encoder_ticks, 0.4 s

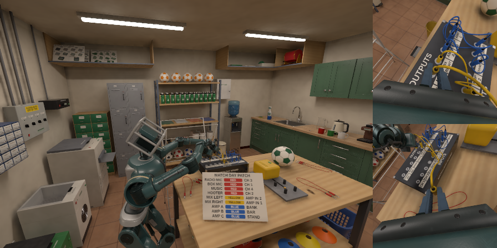R joints 113 -12 -97 66 -87 49 -147, 505 257 275, 43 55 -71, 78 -62 -1, 13. L joints 101 55 -112 52 -101 46 -143, 660 591 157, 59 35 -73, 51 -86 1, 13. Torso joints 389. Base. Camera 297 -965 862, 1 97 -23, 100 -1 -1
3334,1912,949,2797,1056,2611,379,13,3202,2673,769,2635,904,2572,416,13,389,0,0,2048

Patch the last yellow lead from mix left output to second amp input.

3334,1912,949,2798,1056,2611,379,0,3185,2667,771,2625,911,2563,414,0,389,0,0,2048
